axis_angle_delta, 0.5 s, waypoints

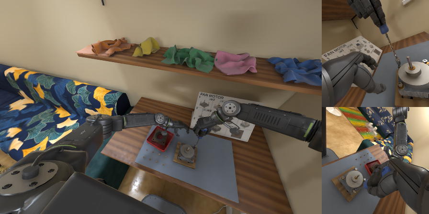R 479 -75 251, -2 -6 -100, -24 97 -5, 22, tips 12 21 104, 20 55 106, 5 55 105, -9 36 47, -18 35 43. L 518 13 142, -4 -43 -90, -51 79 -35, 49, tips 13 -8 104, 20 -70 106, 5 -70 105, -8 -34 55, -18 -33 50. Base. Camera 131 26 754, 66 23 -71, 33 -94 0

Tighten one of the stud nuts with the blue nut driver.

right position: -0.2 0.1 0.0; rotation: 0.02 0.02 1.00 33.8; gripper: 0.7; thumb: 0.1 1.0 -0.2; index: -0.2 -0.9 -0.2; middle: 0.1 -0.3 -0.1; ring: 0.0 0.0 0.0; little: 0.0 0.0 0.0
left position: 0.0 0.1 0.0; gripper: 5.0; thumb: 0.0 0.0 0.0; index: 0.0 0.0 0.0; middle: 0.0 0.0 0.0; ring: 0.0 0.0 0.0; little: 0.0 0.0 0.0
base: 0.0 0.0 0.0
